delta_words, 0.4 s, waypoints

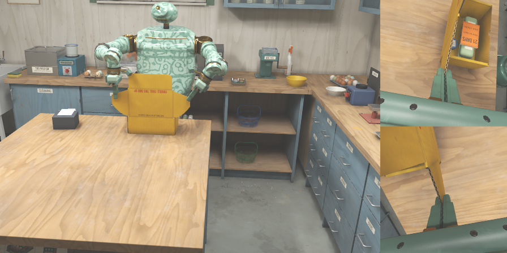R -378 556 1926, 1 100 3, -7 3 -100, 2. L 5 553 1898, -57 82 7, 8 -3 100, 2. Base. Camera 764, 1 35 94, 100 -2 0

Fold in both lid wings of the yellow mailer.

R right 6 down 3 away 25 tipnear 1 cw 20 close 2 L left 4 down 2 away 30 tipnear 2 ccw 21 close 2 B500500500
